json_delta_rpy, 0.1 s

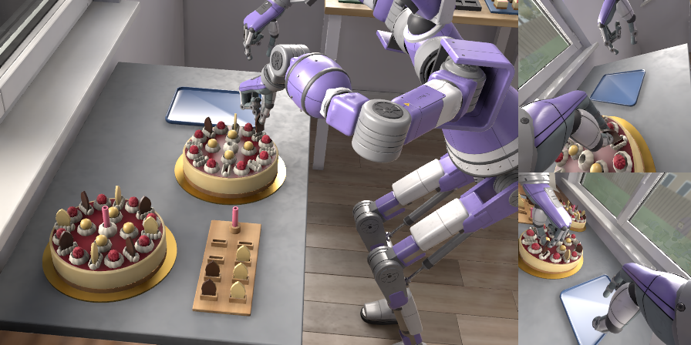R 477 -173 972, 0 0 -100, 94 34 0, 25, tips 15 19 125, 15 75 126, 6 43 74, -10 40 66. L 501 57 918, -1 0 -100, -61 79 1, 0, tips 16 -37 124, 17 -53 126, 7 -44 67, -10 -41 60. Base. Camera 678 1414 1756, -11 -80 -59, -99 10 4

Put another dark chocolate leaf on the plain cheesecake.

{"left": {"position": {"x": -0.3, "y": -0.6, "z": -2.0}}}
